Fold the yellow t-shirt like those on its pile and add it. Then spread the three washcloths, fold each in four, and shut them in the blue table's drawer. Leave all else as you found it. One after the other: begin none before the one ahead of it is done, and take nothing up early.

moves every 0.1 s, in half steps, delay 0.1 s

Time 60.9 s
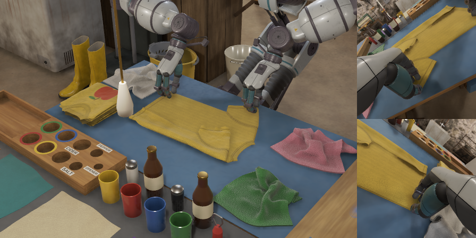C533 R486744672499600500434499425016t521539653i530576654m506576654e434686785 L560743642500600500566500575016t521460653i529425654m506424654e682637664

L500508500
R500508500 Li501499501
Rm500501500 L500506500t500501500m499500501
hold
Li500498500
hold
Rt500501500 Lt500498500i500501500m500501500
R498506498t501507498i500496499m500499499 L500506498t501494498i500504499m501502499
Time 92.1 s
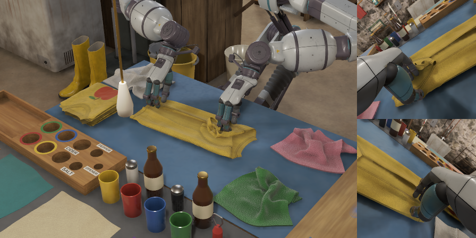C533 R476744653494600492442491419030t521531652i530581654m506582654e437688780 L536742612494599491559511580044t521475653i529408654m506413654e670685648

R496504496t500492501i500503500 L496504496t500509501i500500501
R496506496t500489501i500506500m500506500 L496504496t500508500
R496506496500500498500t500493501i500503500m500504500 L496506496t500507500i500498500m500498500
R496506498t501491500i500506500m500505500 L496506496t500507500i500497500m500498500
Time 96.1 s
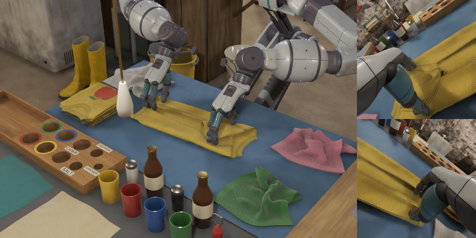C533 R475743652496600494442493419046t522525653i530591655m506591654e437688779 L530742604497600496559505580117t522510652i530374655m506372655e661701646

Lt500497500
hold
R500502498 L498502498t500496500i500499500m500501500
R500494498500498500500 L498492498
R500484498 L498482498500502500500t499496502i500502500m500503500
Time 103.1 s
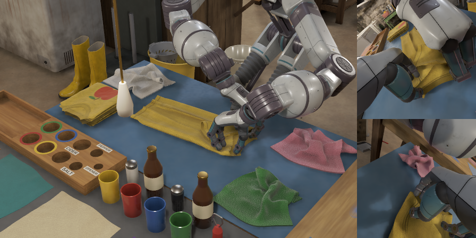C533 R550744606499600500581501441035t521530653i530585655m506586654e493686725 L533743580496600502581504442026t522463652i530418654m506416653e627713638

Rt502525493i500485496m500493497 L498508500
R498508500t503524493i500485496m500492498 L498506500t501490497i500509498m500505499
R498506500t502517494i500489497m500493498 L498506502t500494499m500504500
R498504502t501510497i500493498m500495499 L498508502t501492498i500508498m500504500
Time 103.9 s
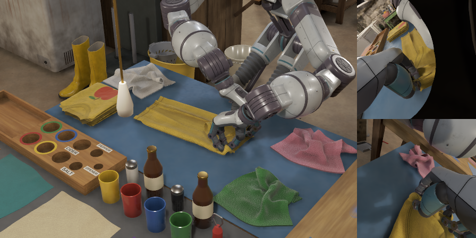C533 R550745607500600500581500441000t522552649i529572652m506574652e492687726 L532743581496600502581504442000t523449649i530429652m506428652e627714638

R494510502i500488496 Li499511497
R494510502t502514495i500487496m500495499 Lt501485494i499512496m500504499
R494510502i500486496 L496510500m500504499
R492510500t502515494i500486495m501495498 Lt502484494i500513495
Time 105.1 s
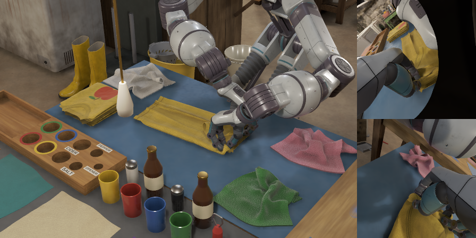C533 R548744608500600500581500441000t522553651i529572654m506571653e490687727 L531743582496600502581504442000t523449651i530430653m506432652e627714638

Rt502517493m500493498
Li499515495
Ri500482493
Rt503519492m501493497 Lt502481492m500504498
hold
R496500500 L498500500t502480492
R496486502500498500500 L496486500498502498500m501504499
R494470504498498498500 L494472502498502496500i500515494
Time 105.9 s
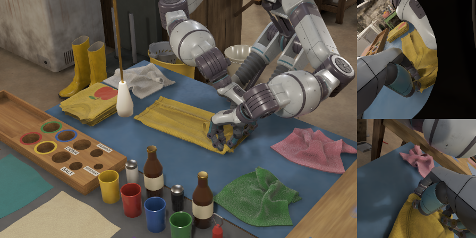C533 R548744608500600500581500441000t522552651i531571654m506570654e490686727 L530742582497600502581504442000t523449651i530430654m506433652e626714638

R492460506496500496500 L492460506498500496500m501505499
R488456510496500494500 L488456510496500496500t502480492i499516494
R486458510496500494500 L486456512496500494500
R484458512496500494500e470482515 L484460512496500494500
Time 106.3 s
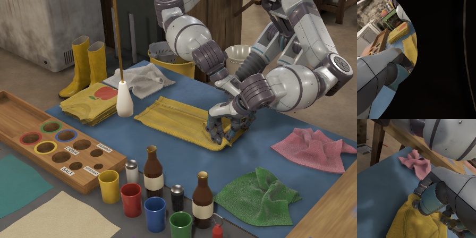C533 R546735609503600497581496442000t522552651i531570654m506569653e484684730 L528734583500600500581500441000t523449651i530430654m507434653e624711637

R482460512496500494500 L482460512496500494500t502479492m500505498
R480460516496500494500e468480517 L480460516496500494500i500517494
R478462518496500496500e466468519 L476460517496500494500i500517493
R476462519496500494500e464468521 L476462517496500494500t502478491
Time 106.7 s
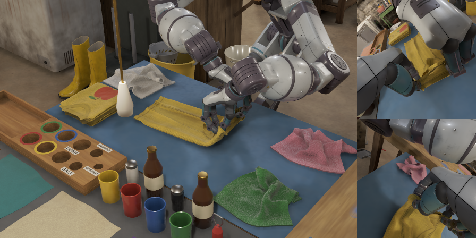C533 R542727612507600494581491442000t522552651i531570654m506569653e477679734 L525726586505600497581495442000t522449652i529430654m506434653e619708635

R474466519498500494500 L474464519496500496500i500518493m500506497
R472468519498498494500 L472468521494500496500
R472470521496498494500 L470470521494500494500
R469472523496500494500e463490529 L469470523496500494500
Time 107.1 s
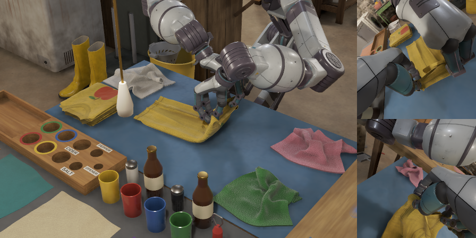C533 R536719616511599492581486443000t522552651i531570654m506569653e469677739 L519718590509599493581489442000t523449652i531431655m506434653e613705634

R467470523496500494500e463474531 L467472523496500494500
R467474525496500494500e463478533 L467476525496500494500
R467478525496500494500 L465478527496500494500
R465482527498500494500 L463482525496500496500e476480495
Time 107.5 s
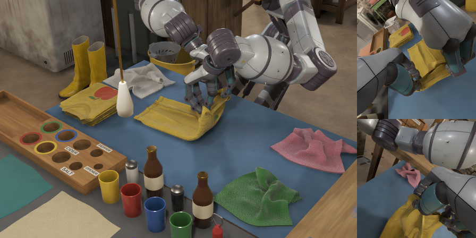C533 R530714620515598489580482443000t522552651i531570654m506569653e463673744 L513713595513599491580484442000t523449652i531431655m506434653e608704633

R461486527498500494500 L461486527496502496500e482470494
R461486527496500494500 L463486527496500494500e478474496
R463486527496500494500 L463486529496500494500
R463492529498500494500 L461490529496500496500
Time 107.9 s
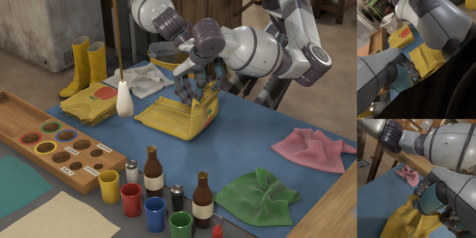C533 R522710626519597486579476443000t522552651i531570654m506569653e454675753 L504709601518598488579478443000t523449652i531431655m506434653e601698632

R461496527498500496500e471510537 L461494529496500496500
R461500527496498496500e471510539 L461500529496500494500
R461502529496498494500 L461502529494500494500e468488501
R461504529496500494500 L461504529494500496500e476482499
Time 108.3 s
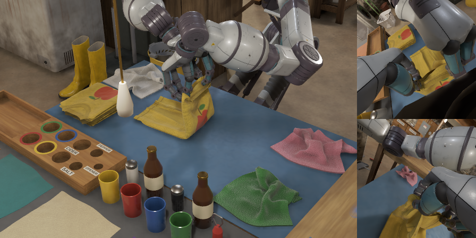C533 R514709632523596483578472445000t522552651i531570654m506569653e448678761 L496708607522596485578473443000t523449652i531431655m506434653e593697633

R459506529496500494500 L461504527496500496500e476478499
R461508529496500494500 L463508529496500494500
R463510527498500494500 L463510529496500494500
R463512525498500494500 L463514527496500496500
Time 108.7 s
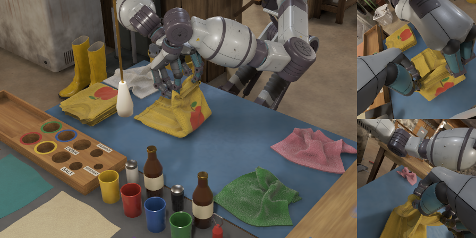C533 R506710638527594481577467445000t522552651i531570654m506569653e443682767 L489709612526595482577469444000t523449652i531431654m506434653e589694633

R465518525496500494500 L463516527496500496500
R467520525496500496500 L467520525494500494500
R469522523496500496500 L469520523
R474518517498500496500 L476520517496502496500
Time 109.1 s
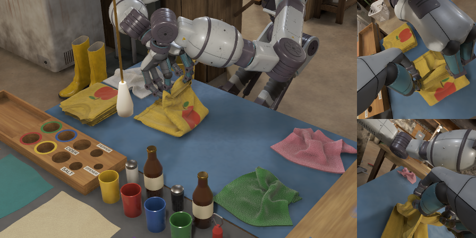C533 R498714643531593478575462446000t522552651i531570654m506569653e439691776 L480713618530593478575463446000t523449652i531431654m506434653e580695635

R482516514498500496500 L482518514
R490510508 L490510508
hold
hold
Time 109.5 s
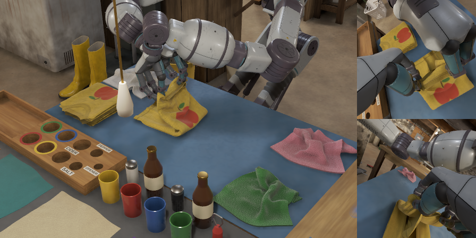C533 R494717646533591476574460447000t522552651i531570654m506569653e438694779 L477716621531592477574461446000t523449652i531431654m506434653e577696636

hold
L500500500
hold
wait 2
L500500500500500498500
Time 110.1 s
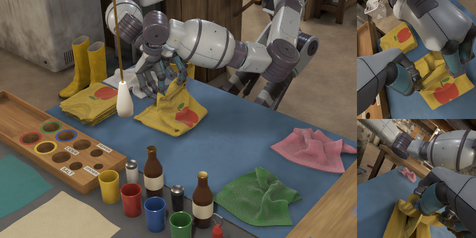C533 R494717646533592477574460447000t522552651i531570654m506569653e438694779 L477716621531592477574461446000t523449652i531431654m506434653e577696636

hold
R494506502 L494504502
R488512506498500498500 L488510504498498498500
R482518508 L480518506496498496500
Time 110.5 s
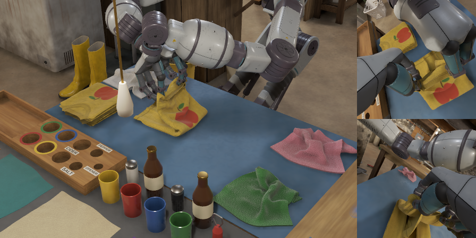C533 R493718646533591476574459447000t522552651i531570654m506569653e438695780 L476717621533592477574460446000t523449652i531431654m506434653e576696636

R478522510496500496500 L476522509496500496500
R478526510496500496500 L476526511496500496500
R478530512496500496500 L478528510496500496500
R480530512496500496500 L480530512496500496500
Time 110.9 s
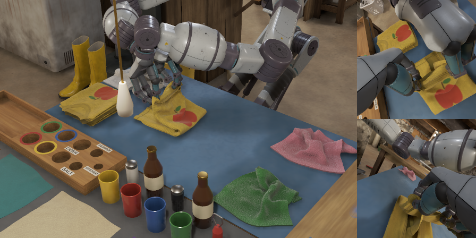C533 R489723648536590474573456448000t522552651i531570654m506569653e438701783 L471722623536590474573456448000t523449652i531431654m506434653e571697638

R482532512498500494500 L482530512496500496500
R486532512498500494500 L484530512496500494500
R490534512496500496500 L486532512496500496500
R490534512496500496500e502528518 L490534512496500496500
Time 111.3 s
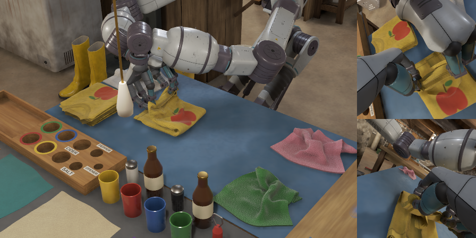C533 R486730651539588472571452449000t522553651i531570654m506569653e438709787 L467729625539588472571452449000t523449652i531431654m506434653e567700640

R492534512496500496500e502526518 L494534512496500496500
R492534512496500496500e502526516 L494534512496500496500
R496534512498500496500 L494532512496500496500
R498526510498500496500 L496526510e496504502
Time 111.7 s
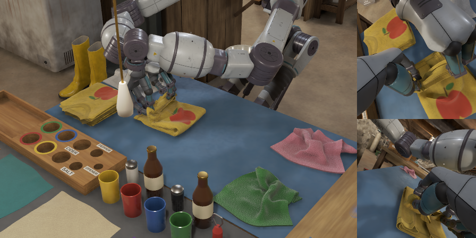C533 R484737653542586470570448450000t522553651i531570654m506569653e438714790 L466736627543585470569448451000t523449652i531431654m506435653e565702641

R500518508 L500518506498500498500
R500510504 L502508502
hold
hold
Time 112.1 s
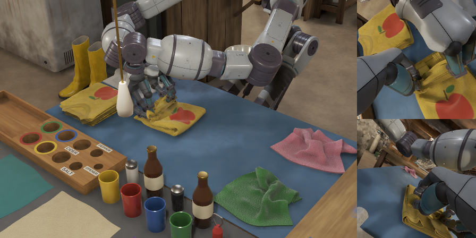C533 R484740654543585469569447451000t522553651i531570654m506569653e439716792 L466738628543585469569447451000t523449652i531431654m506435653e565703641

hold
R500500500
Rt503518493
Rt502515495i498486495m500495498 L500500500502500500500t501481493i498514494m500504498
R500500500502500502500t502513495i498487495m500496498 L500500500502500502500t500492497i498507497m501500500
R498500502504500504500t502510496i499489496m500497498 L498500500504500504500t499504501i499499500m500495502
R498498502506500506500t501502499i500494498m500499499 L498500502506500506500t499505501
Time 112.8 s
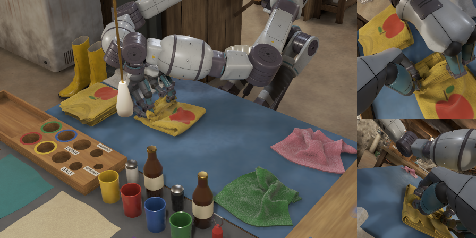C533 R484740654542586470570448450000t521553651i530571654m506569654e438715791 L466738629543585470570448450000t522449652i530431654m506434653e566703641

R496498502506500508500t500491502i500503500m500504501 L498500502506500508500t499509501i499496500m499493501
R498498502506500510500t500492502i500501500m500502501 L498498502506500510500t499506501i499498500m500498500
R498498502508500510500t500489502i500506500m500506501 L498498502508500510500t500505501i500496500m500496500
R496496502508500508500t500496501i500502500m500502500 L496498502508500510500t500501500i500499500m500499500
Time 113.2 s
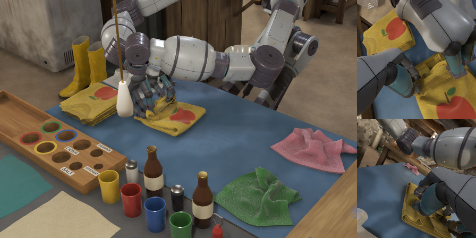C533 R483740655536589474573455448006t521545653i530572654m506572654e437710790 L465738629537589474573455448009t521457653i529428654m506428654e568705641

R496496502506500508500t500495500i500504500m500504500 L496498502506500508500t500503500i500496500m500496500
R498496502506500508500t500499500i500501500m500501500 L498498502506500508500t500500499i500499500m500499500
R498494502508500510500t500496500i500504500m500504500 L498496502508500510500t500503500i500497500m500497500
R498496502508500510500t500499500i500501500m500501500 L498496502508500510500t500501500i500499500m500499500
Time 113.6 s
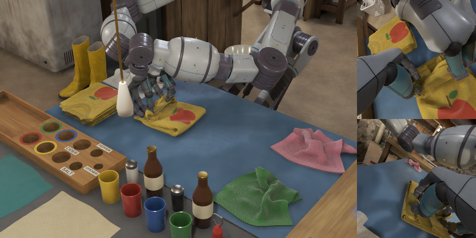C533 R482739655530593478575462446015t521540653i530575654m506576654e436706789 L464737630531593478575462446014t521459653i530425654m506425654e571706640

R498496502508500508500t500496500i500504500m500504500e494468494 L496498502508500508500t500504500i500496500m500496500
R496496502506500508500t501499500i500501500m500501500 L496496502506500508500t500501500i500499500m500499500
R496494502508500510500t501496500i500504500m500504500 L496496504508502510500t500504500i500496500m500496500
R498492502510500512500t500494500i500506500m500506500 L498494504510502512500t500506500i500494500m500494500
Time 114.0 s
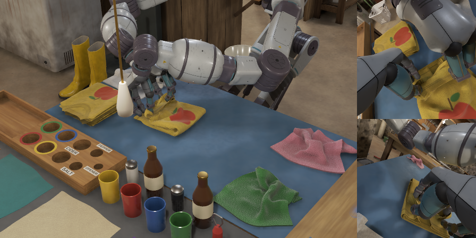C533 R481738656525595482577469444021t521537653i530579654m506579654e435701788 L463737630525595483578469445019t521462653i530422654m506422654e572708640

R498484502512500516500t500491500i500509500m500509500 L498486500512500516500t500510500i500491500m500491500
R498476500516500520500t500499500i500501500m500501500 L500478500516498520500t500501500i500499500m500499500
R502470498516500520500t500499500i500501500m500501500 L502472498516500520500t500501500i500499500m500499500
R506470496512500516500t500501500i500501500 L506474496512500516500
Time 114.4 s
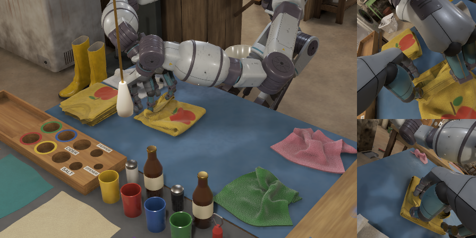C533 R480735657513599491580484442035t521531653i530586654m506586654e435691784 L462734631513599491580484442033t521469653i530415654m506415654e577711640

R510472492508500512500i500500501m500500501e507454476 L510474492510500512500
R514474490508500510500t500501500i500501500m500499500e511460470 L514476490508500508500m500501500
R516476488506500508500m500499500e511466474 L514478488506500506500i500501500
R514482490504498506500i500499500e508474480 L512482490504500506500
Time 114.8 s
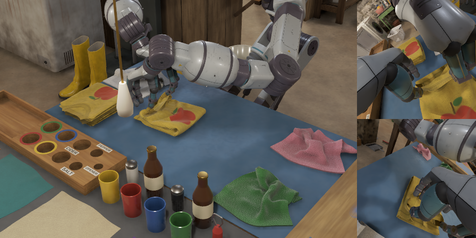C533 R482729655502600499581498442032t521532653i530585655m506584655e437680778 L464727630503600498581497442031t521468653i530416654m506416654e582712639

R508490494i500498500m500499500 L508490494
hold
R500498500
hold
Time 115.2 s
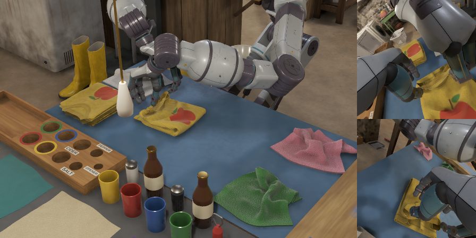C533 R483727654500600500582500442030t521533653i530584655m506583655e438678776 L465726629500600500581500442031t521468653i530417654m506417654e583712638

hold
hold
R504500496t500501500i500499500m500499500 L506500496502500502500t500499500i500501500m500501500
R508502492502500500500t500503500i500498500 L512500494504500504500t501497500
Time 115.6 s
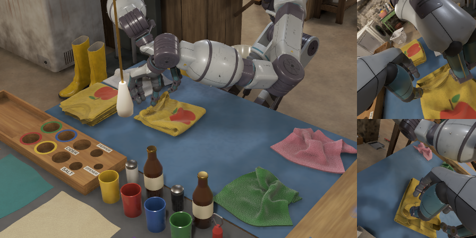C533 R484727654500600500582500442030t521533653i530583655m506583655e438678776 L465726629500600500581500441031t521468653i530417654m506417654e583712638

R514504486502502502500t501511498i500493499m500496499 L520502490506500506500t501489498i500507499m500504499e528504495
R518506482t500502500i500498500m500497500 L524506489506500508500t500498500i500502500m500503500
R520508482502500502500t500502500i500496500m500495500 L526508487506500508500t500498500i500504500m500504500
R520510482502500502500t499500501i500497500m500496500 L524510489506500508500t500500501i500503501m500504501
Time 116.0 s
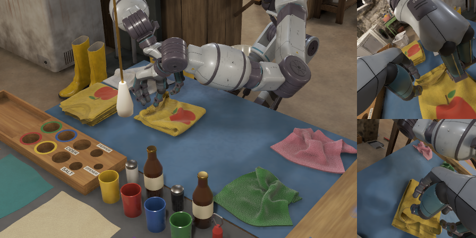C533 R487728651499600501581502442021t522538653i530579654m506579654e440678772 L470727626494600504581507442021t522462653i530421654m506421654e591714638

R520512482502500504500i500496500m500495500 L522514486508500508500m500504500
R520516484t500503500i500496500m500495500 L522516484508500508500t500497500i500505500m500505500
R520524484502500502500t500504500i500496500m500496500e512502482 L522522482t500496500i500505500m500505500
R520532484t500504500i500496500m500497500e512506482 L522530484m500504500
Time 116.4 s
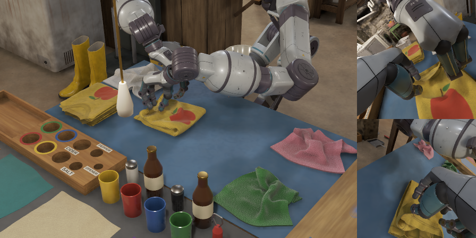C533 R492732648497600503581504442012t522541653i530574654m506573654e443678767 L475730624489599508580514442013t522460653i530426655m506426655e597717638

R514534488t500504500m500498500e508514490 L516536488t500497500
R508536494t500505498i500497499m500498499e504518496 L508538494t500499500i500502500
R502532498t501512496i500493497m500495498 L500532498t500493498i500506498m500503499
R500524500t500499500i500501500m500501500 L500524500t499498500i500500499m500501500
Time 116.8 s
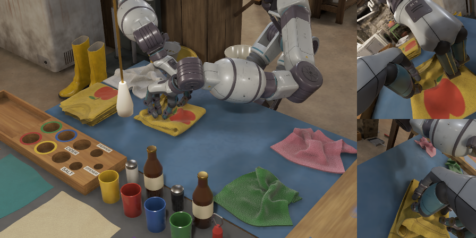C533 R494739646497600503581504442001t522548651i530569653m506570653e445681765 L477738622489599508580514442006t522456653i530430655m506429654e600720639

R500514500t500502500i500499500m500499500 L500512502t500497499i500503499
Rt501507498i500495499m500498499 Lt500495499i500504499m500501499
Rt502515495i499490497m500495498 Lt501493498i500506499m500502499
Rt501511496i499493497
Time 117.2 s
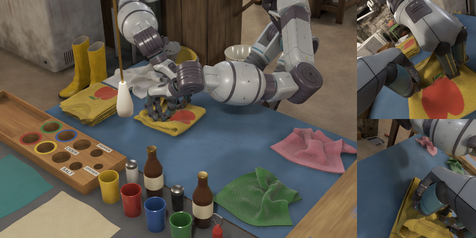C533 R494741646497600503581504442000t522553650i530567653m506567652e445683765 L477739622489599508580513442000t522451651i530434653m506431653e600720639

Rt501506498i500495498m500498500 Lt500498500
Rt501502500i500497499m500501501 Lt500501500i500501500
R500502500t501500500i500498500m500502501 L500502500t500502501i500500501m500500501
R500504500t500499501i500499500m500502501 L500504500t500502501
R500506500t500498501i500500501 L500506500t500502501i500499500
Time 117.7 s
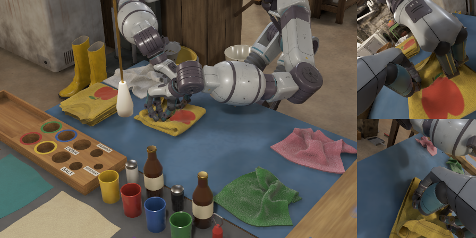C533 R494741646497600503581504442000t522552651i530567653m506567653e445683765 L477739622489599508580513442000t522452652i530434654m506432654e600720639

R500506500t500497501i500501500m500501501 L498506500
R500506500t500497501 L498506500m500501500
Ri500501500 L500506500
R500504500t500498501m500501501 L500506500
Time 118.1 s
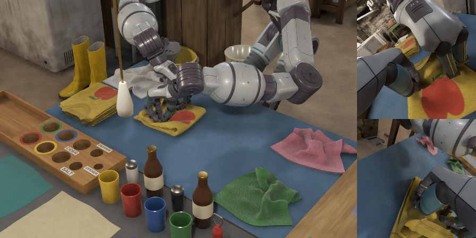C533 R494742646497600503581504442000t521549652i530568653m506567653e445684765 L477741622489599508580513442000t522453653i530434654m506432654e600721639

R500504500t500498501 L500504500
L500504500
R500504500 L500504500
Ri500501501
R500504500 L498504500t500501500
hold
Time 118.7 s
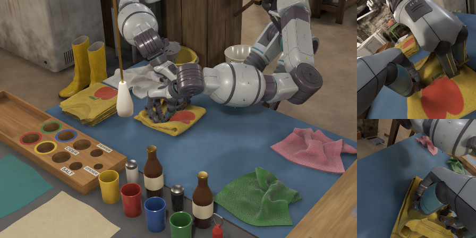C533 R494743646497600503581504442000t521548653i530568654m506567653e445684765 L477741622489599508580513442000t522453653i530434654m506433654e600721639

L500504500
Li500500501
hold
Lm500499500
hold
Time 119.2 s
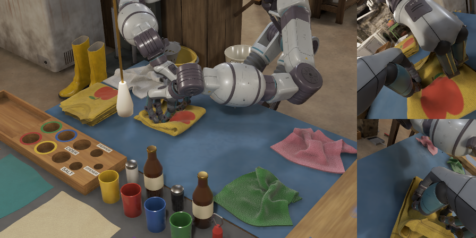C533 R494743646497600503581504442000t521548653i530568654m506567653e445684765 L477741622489599508580513442000t521453652i530434655m506432654e600721639

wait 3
R498504500t500498500 L498504500t500502501i500499500
R496504502m500502501 L496504502t500501501i500498500
R494504504t500495500i500504500m500505501 L494504504t500504501i500493500m500495501
R494504504t500496501i500504500 L494504504m500496500
R494504504t500495501i500505500m500506501 L494504504498500498500i500493500m500495500
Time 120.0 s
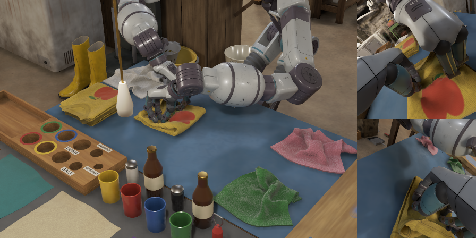C533 R493742647497600502581504442005t521545653i530571654m506570654e444684766 L476741623489599508581513442006t521455653i530430654m506429654e600721640

R494504504t501495501i500505500m500506501 L494504504t500503500i500495500m500496500
R494504504t501493501i500506501m500508501 L492504504t500505500i500494500m500494501
R494504504t501493500i500506500 L492504504t500505500m500495501
R494504502t500494500i500505500m500507501 L494504504500500498500t500506500i500495501m500494501
